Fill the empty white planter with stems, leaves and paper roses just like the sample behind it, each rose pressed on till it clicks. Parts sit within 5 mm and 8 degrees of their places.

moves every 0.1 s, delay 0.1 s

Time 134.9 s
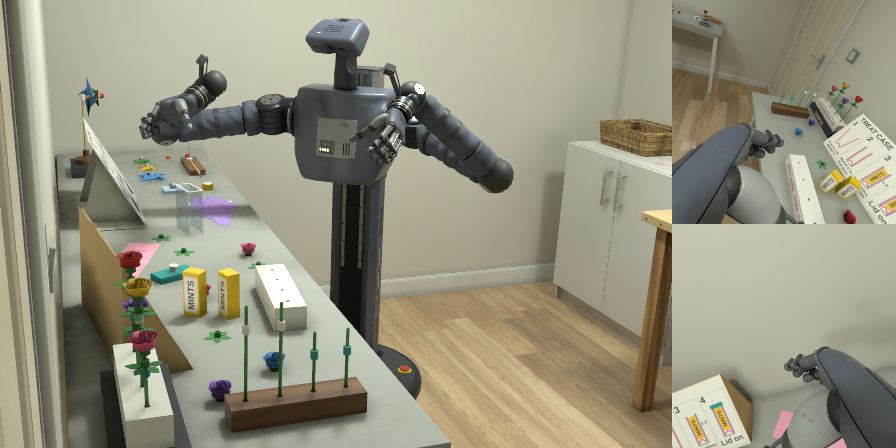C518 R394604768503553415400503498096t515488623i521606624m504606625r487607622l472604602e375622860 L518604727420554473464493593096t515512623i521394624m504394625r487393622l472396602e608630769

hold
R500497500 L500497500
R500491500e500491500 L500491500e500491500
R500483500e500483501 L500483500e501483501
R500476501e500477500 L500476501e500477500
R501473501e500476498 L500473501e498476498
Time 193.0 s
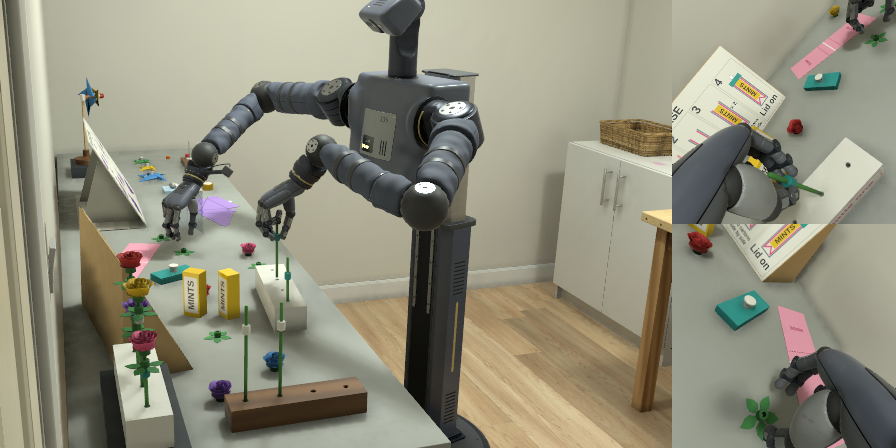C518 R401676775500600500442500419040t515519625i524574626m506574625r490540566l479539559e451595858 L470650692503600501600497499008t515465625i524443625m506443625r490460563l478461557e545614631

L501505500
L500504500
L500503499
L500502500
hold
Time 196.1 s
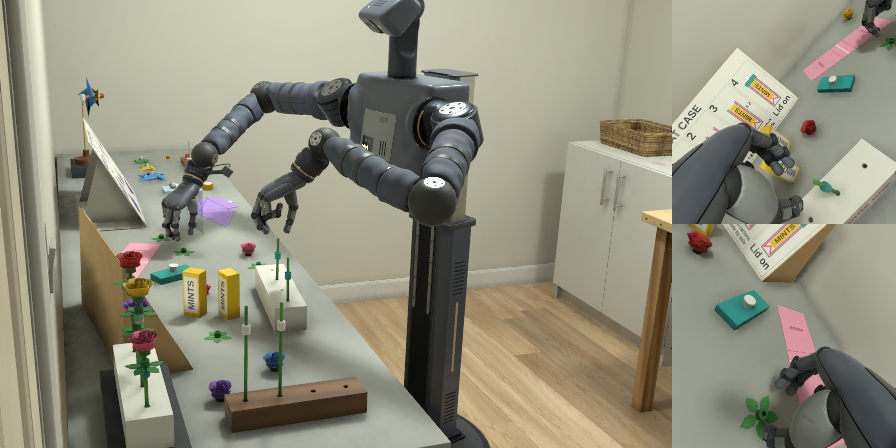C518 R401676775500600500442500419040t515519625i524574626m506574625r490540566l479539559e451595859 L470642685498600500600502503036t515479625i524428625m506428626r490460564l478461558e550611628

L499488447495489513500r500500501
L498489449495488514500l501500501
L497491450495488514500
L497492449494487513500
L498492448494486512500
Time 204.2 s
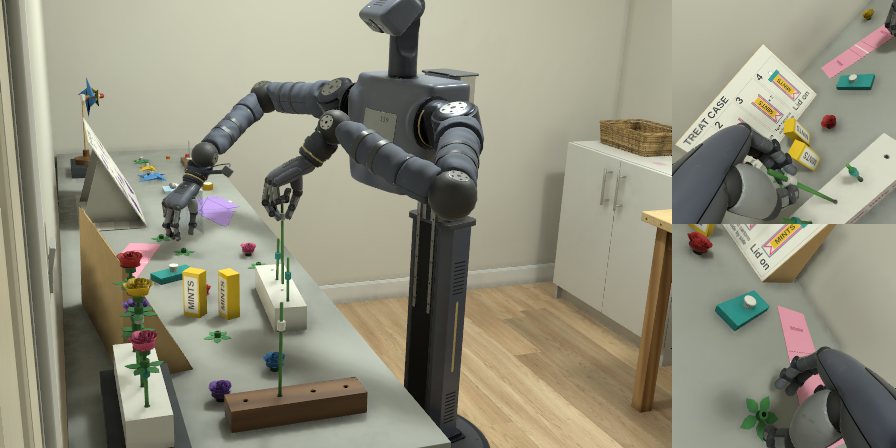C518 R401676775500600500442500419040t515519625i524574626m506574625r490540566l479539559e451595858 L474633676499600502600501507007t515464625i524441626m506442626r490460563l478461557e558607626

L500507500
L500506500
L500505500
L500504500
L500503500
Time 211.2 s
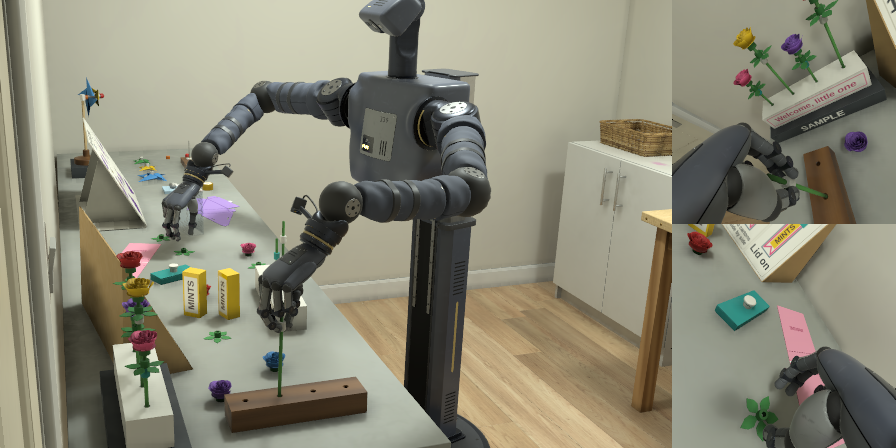C518 R401676775500600500442500419040t515519625i524574626m506574625r490540566l479539559e451595858 L479646564500600500583500556007t515465625i524445625m506441625r490459565l479461558e563605624

Lt500497499
hold
hold
L499487498
L497475497
L496469501
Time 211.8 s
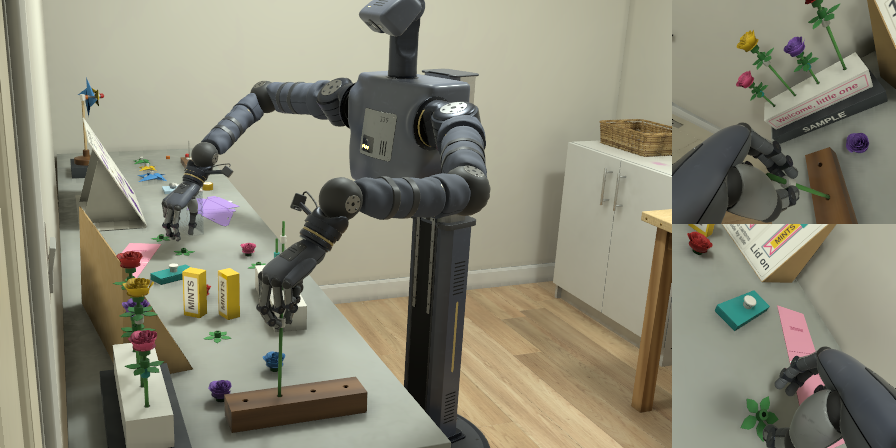C518 R401676775500600500442500419040t515519625i524574626m506574625r490540566l479539559e451595858 L479643564500600500583500557007t515465625i524444625m506441625r490459564l479461558e563604624

L494469508500501500500
L488469521500503500500
L482472534500505500500
L479474542500506499500e498491500
L479474546500506499500
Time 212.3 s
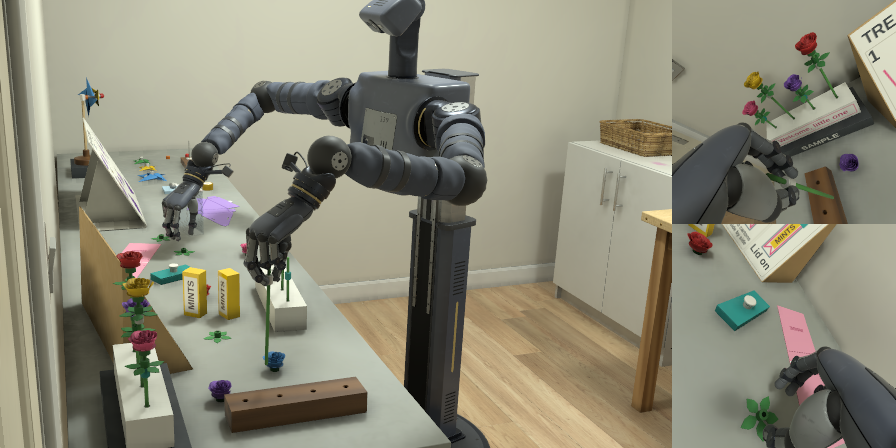C518 R401676775500600500442500419040t515519625i524574626m506574625r490540566l479539559e451595858 L471626576500600499586500551007t515465625i524444625m506441625r490459564l479461558e561598624

L481475548501507500500
L483477549501508500500
L485479549501508500500
L486479550500508500500
L487480552500509500500e490494502
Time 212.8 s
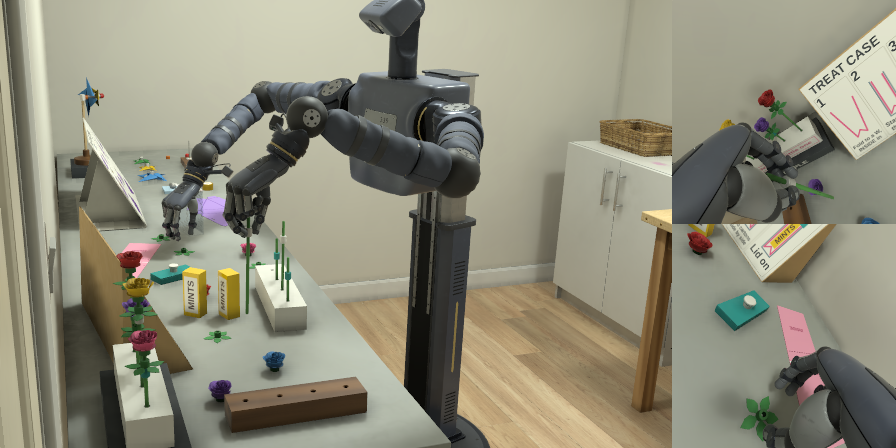C518 R401676775500600500442500419040t515519625i524574626m506574625r490540566l479539559e451595859 L461614602500600500592500539007t515465625i524444625m506441625r490459564l479461558e557595624

L489481552501510500500e490492502
L492482553501510500500
L493484554500510500500
L495485554500510500500
L497486554501510500500
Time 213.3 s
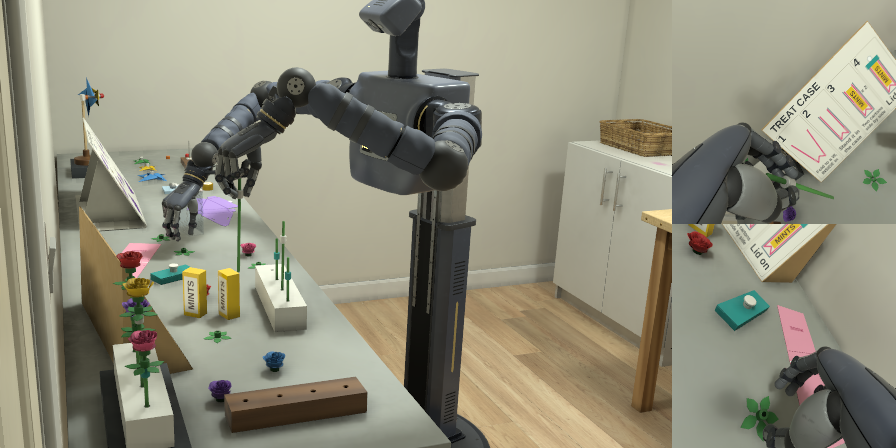C518 R401676775500600500442500419040t515519625i524574626m506574625r490540566l479539559e451595858 L455604631500600499598500521007t515465625i524444625m506441625r490459564l479461558e550592625

L499487555501510500500
L501489555500510500500e485494505
L502491555500510500500e485492505
L504494555501510500500
L507497556501509500500
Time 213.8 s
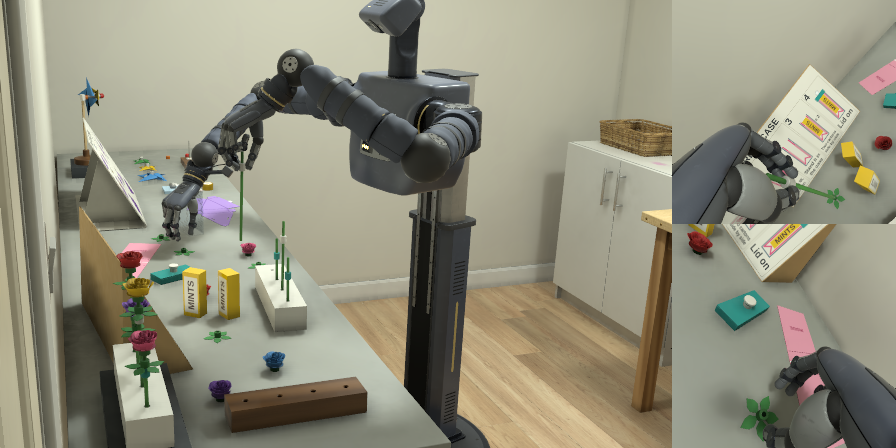C518 R401676775500600500442500419040t515519625i524574626m506574625r490540566l479539559e451595858 L455599660500600500600500503007t515465625i524444625m506441625r490459564l479461558e542589628

L509499556500509499500
L511503555500509499500
L512508554501509500500
L514515551501509500500
L515520548500508500500
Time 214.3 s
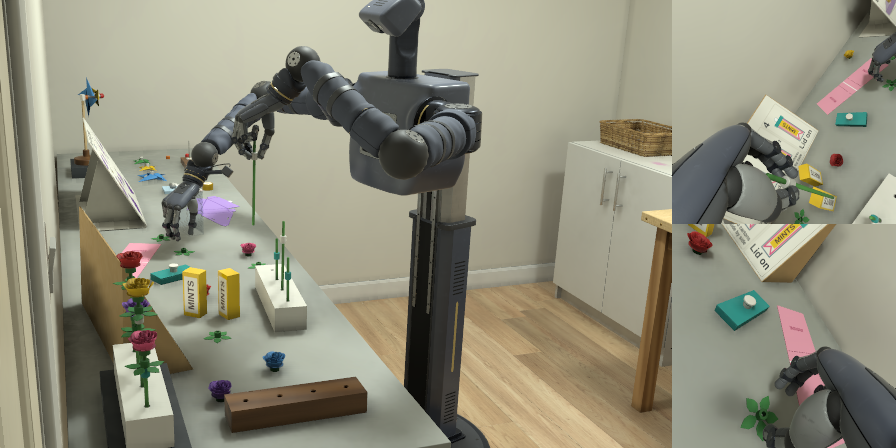C518 R401676775500600500442500419040t515519625i524574626m506574625r490540566l479539559e451595858 L459602690500600500599500486007t515465625i524444625m506441625r490459564l479461558e532589632

L515527542500507500500
L514534535501506500500
L512540526501506500500
L509543518500505500500e501522502
L505538510500504500500
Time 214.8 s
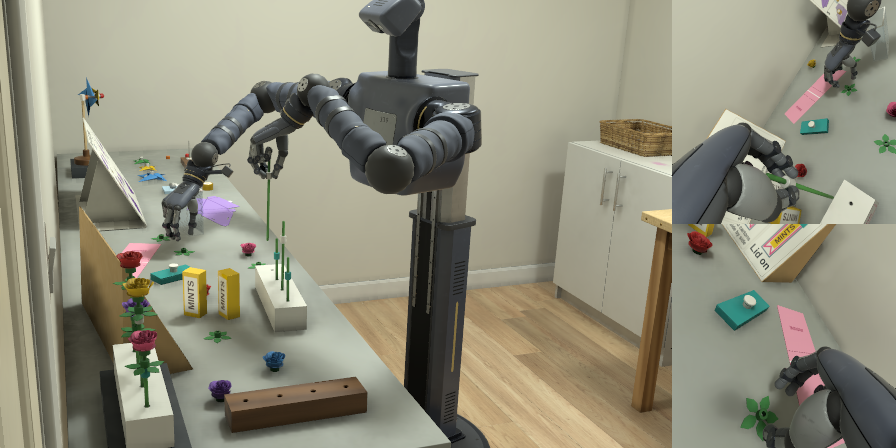C518 R401676775500600500442500419040t515519625i524574626m506574625r490540566l479539559e451595858 L465619707500600500597500476007t515465625i524444625m506441625r490459564l479461558e528597635

L503529504
L501516501
hold
hold
hold
L501504500499501499500
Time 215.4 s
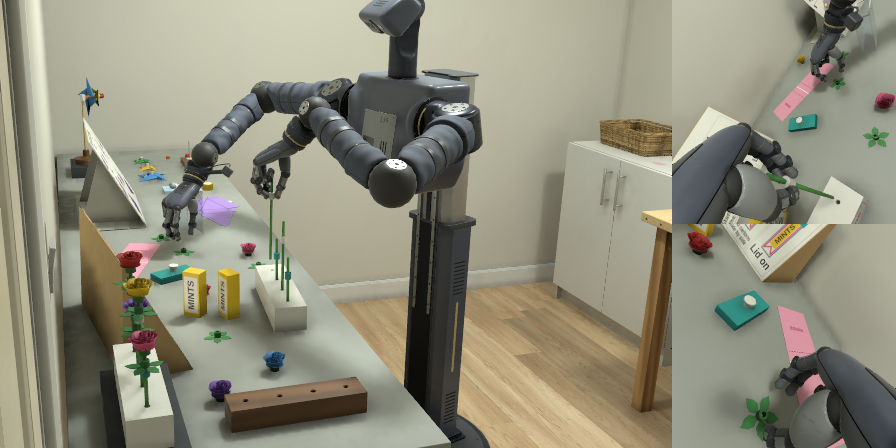C518 R401676775500600500442500419040t515519625i524574626m506574625r490540566l479539559e451595859 L466629708500600500596500473007t515465625i524444625m506441625r490459564l479461558e529604635

L501509501
L501511501499500499500
L500510501499500499500
L500508500
L500507500
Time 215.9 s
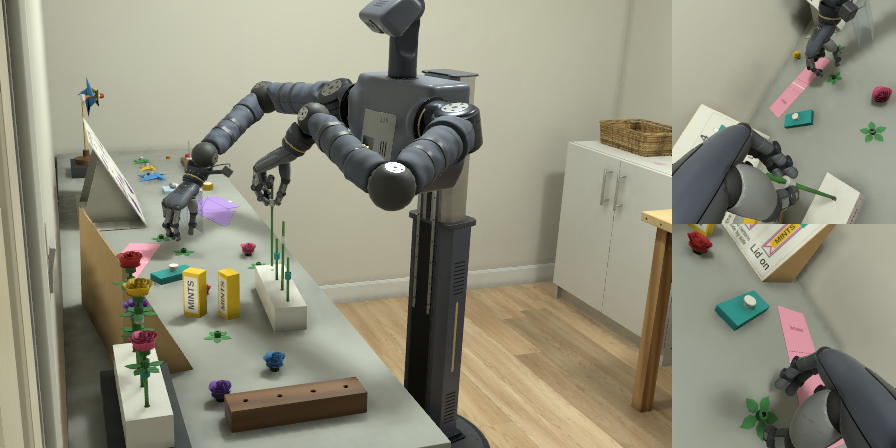C518 R401676775500600500442500419040t515519625i524574626m506574625r490540566l479539559e451595859 L466634709502600498596498473007t515465625i524444625m506441625r490459564l479461558e529606636

L500506500
L501505500
L501504500
L500503500
L500502500
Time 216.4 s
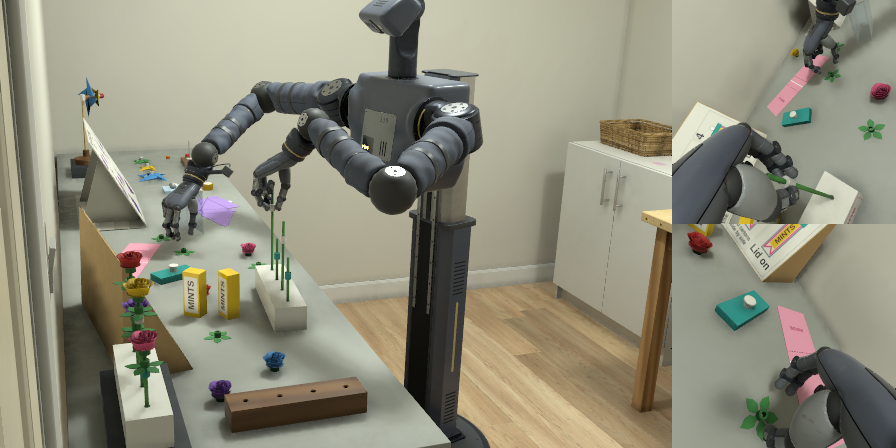C518 R401676775500600500442500419040t515519625i524574626m506574625r490540566l479539559e451595859 L466637709502600498596498473007t515465625i524444625m506441625r490459564l479461558e530608636

hold
hold
hold
L500506499
L500512499
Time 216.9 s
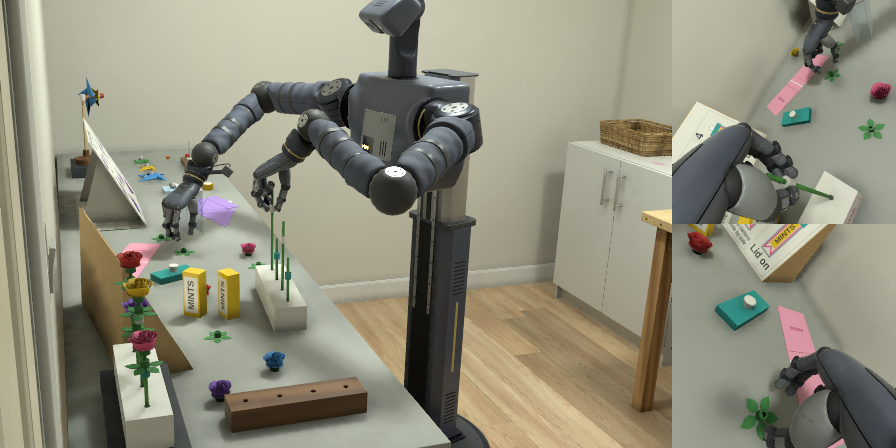C518 R401676775500600500442500419040t515519625i524574626m506574625r490540566l479539559e451595859 L466638709502600498596498473007t515465625i524444625m506441625r490459564l479461558e530608636

L501516500
L500515500
L500512500
L500508500
L501504500
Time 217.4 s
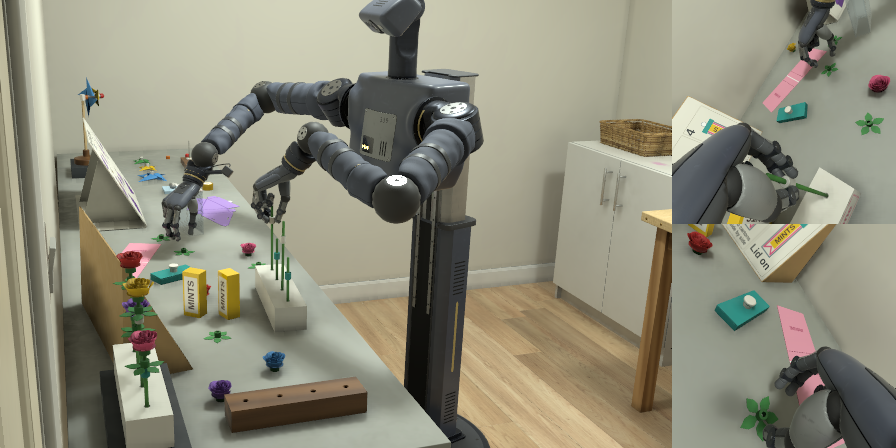C518 R401676775500600500442500419040t515519625i524574626m506574625r490540566l479539559e451595859 L466644709502600498596498473007t515465625i524444625m506441625r490459564l479461558e532612636

hold
L500500500
hold
R500501500t500506500i500494500m500496500 Lt500498500i500501500r500500499l500500499
R500508501t500507500i500493500m500495500 L500498500t500499500m500501500l500500499
R500515501i500493499m500495500 L500495500t500501500i500499500m500499500r500500501l500500501
R500519501t500506499i500493499m500495500 L500488500t500502500i500498500m500498500r500500501l500500501
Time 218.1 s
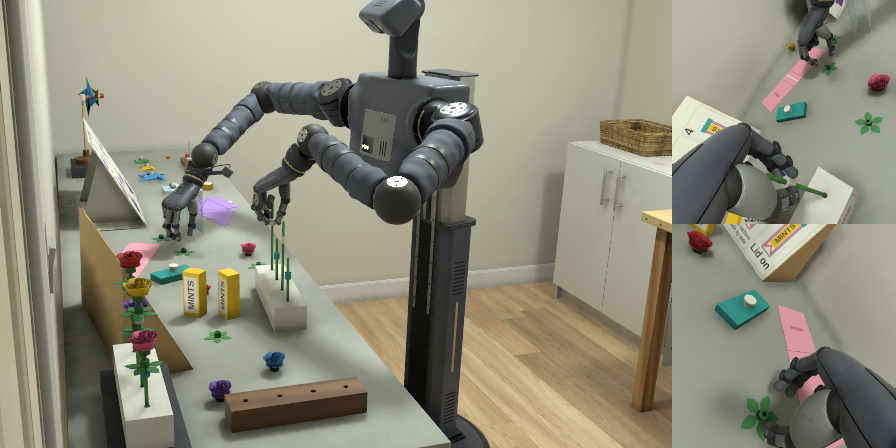C518 R401678775500600500442500419030t515524625i524568626m506570625r490540566l479539559e450597858 L466644709502600498596498473008t515465625i524444626m506441626r490459563l479461557e532612636

R500519501t500505500i500494500m500495500 L500480500t500503500i500496500m500496500
R501515501t500504500m500495500 L500470499t500504500i500495500m500495500
R501509500t500503500i500495500m500495500 L499464497500499501500t500511500i500487500m500489500r500500501l500500501
R500504499t500504500i500494500m500495500 L494467488499498503500t500518500i500480500m500482500
Rt500504500i500494500m500495500 L488473477499497506500m500486500r500500502e510483490
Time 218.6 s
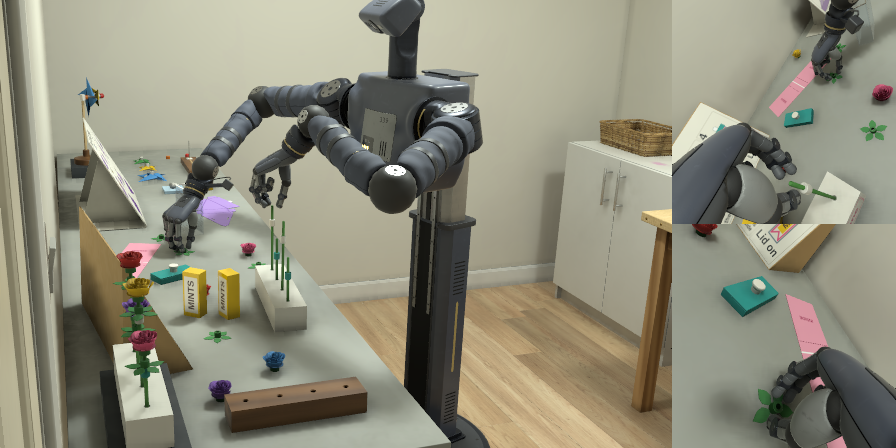C518 R401686775500600500442500419016t515530624i524560626m506563625r490540566l479539559e449599856 L466631708500600498596499474026t515474625i524434626m506432625r490459564l478461558e530604635

Rt500504500i500494500m500495500 L482477466498496509500l501500501
Rt500505500i500494500m500495500 L479478460498495511500
Rt500500499i499499500m500495500 L478481457498493513500
Rm500495500 L477483457497493515500r500501500
Rt500506498i499495498m500499499 L477485457497493516500
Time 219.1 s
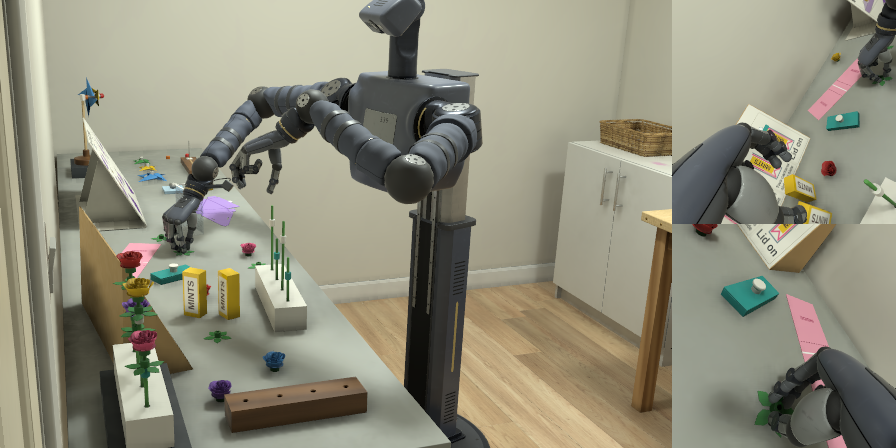C518 R401686775500600500442500419007t515533625i525554626m506556626r490540566l479539559e449599856 L457620690484599494597514481051t515486625i524421626m506420625r490459566l479461559e538601630

Rt501510498i499494498r500501498l500500498 L477485456497492516500
Rt500509499r500500497 L477487456497492516500
Rt501507499i499496499m500498499r500500497l501500497 L477488456497492516500
Rr500500497 L476490456497493515500e515506496
Rl501501498 L475491456497493514500
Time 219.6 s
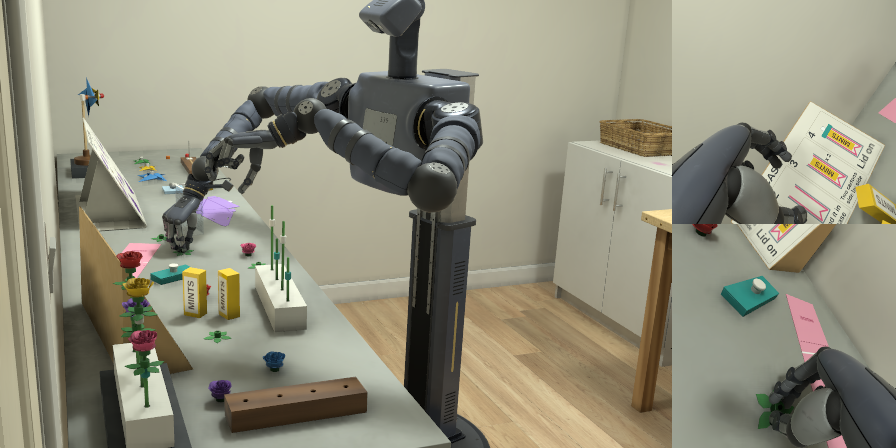C518 R401686775500600500442500419006t514534625i524554626m506557626r490540563l479539557e449599856 L443611663456588482590543494051t515486625i524421626m506420625r490460566l479461559e550604627

L476493456497494513500
Rm500496498r500501498l500501499 L477496458498495511500
L482501467498496508500
L488505478499497505500
Rt502507498l500500499 L494504490499499503500
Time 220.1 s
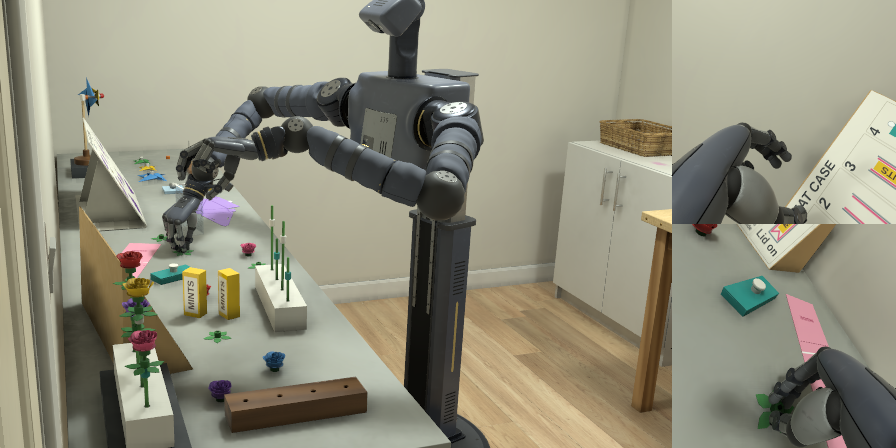C518 R401686775500600500442500419005t514534625i524553626m506557625r490541560l479540555e449599856 L432609642443578474581559499051t515486625i524421626m506420625r490460566l479461559e551608627

L498501497
hold
Rt502507498r499501499
R500498500i499495498
R500489499
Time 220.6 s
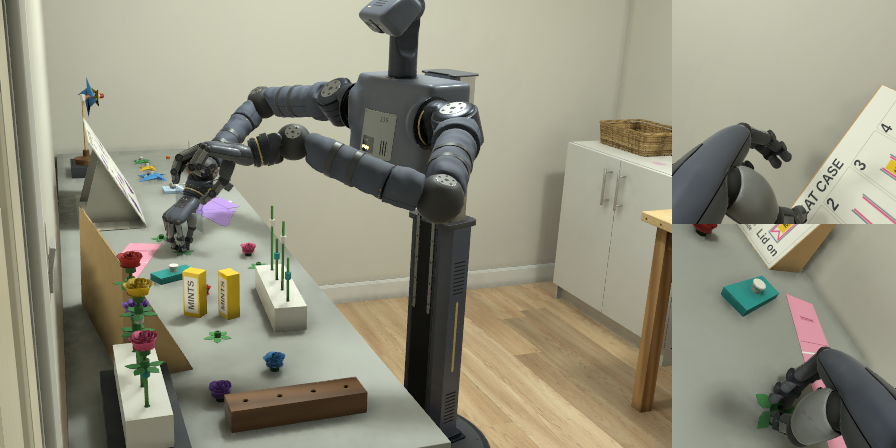C518 R401686775500600500442500419005t514534625i524553626m506557625r490542559l479540554e449599856 L431609640442576473580560499051t515486625i524421626m506420625r490460566l479461559e552609627

R500478496t502508498r500500499l500501499
R501468487
R502463477
R503461467e490498492
R505463461
